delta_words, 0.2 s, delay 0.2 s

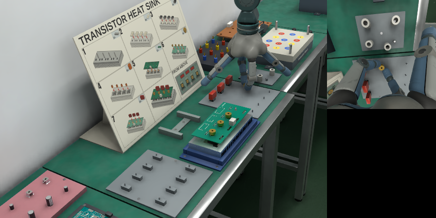R 203 636 1186, 0 100 0, 12 0 -99, 13, tips 0 -15 158, 124 0 138, 0 17 158, -124 0 138. Camera 659, -3 51 86, 100 6 0

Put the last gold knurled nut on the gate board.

R right 0 close 13t500503498i497500503m500495498r504500504
